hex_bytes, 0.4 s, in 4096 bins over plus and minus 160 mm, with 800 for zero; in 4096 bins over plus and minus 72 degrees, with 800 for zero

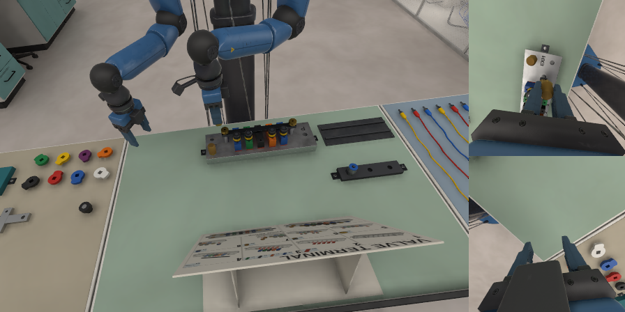R -358 572 529, 0 100 0, -39 0 -92, 60. L -92 512 536, 1 100 0, -11 0 99, 24. Base. Camera 659, -6 80 60, 100 7 0

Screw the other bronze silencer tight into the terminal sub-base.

8008008008008008005CC93488AACB807804604DDB800800800
